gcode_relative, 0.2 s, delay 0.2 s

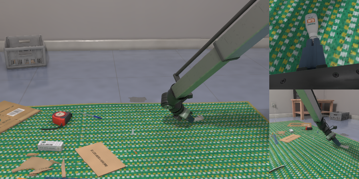R 869 165 42, 34 -66 -67, -89 -45 0, 2. Camera -558 672 806, 92 -14 -38, -14 -99 2

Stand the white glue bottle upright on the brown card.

G91 G1 X-7.3 Y16.2 Z24.2 A2.4 B1.9 C0.4 S3.5
